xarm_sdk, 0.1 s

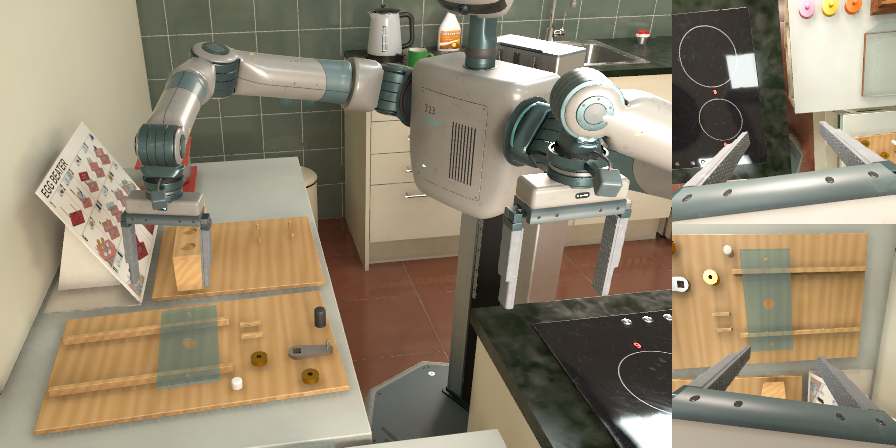R 721 -124 109, 6 -2 -100, 80 -60 6, 121. L 413 475 263, 0 0 -100, 91 -42 0, 128. Base. Camera 1086 889 743, -53 -72 -46, -80 60 -1
right.set_servo_cartesian([720.5, -124.3, 109.2, 176.6, -1.4, 53.3])
right.set_gripper_position(800)
left.set_servo_cartesian([413.5, 475.2, 263.1, -180.0, 0.0, 65.2])
left.set_gripper_position(850)
base.move(0.0, 0.0, 0.0)

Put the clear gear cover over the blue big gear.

right.set_servo_cartesian([732.4, -65.8, 81.2, 178.4, -0.2, 60.3])
left.set_servo_cartesian([413.4, 475.0, 263.1, -180.0, 0.0, 65.2])
base.move(0.0, -0.2, 0.0)
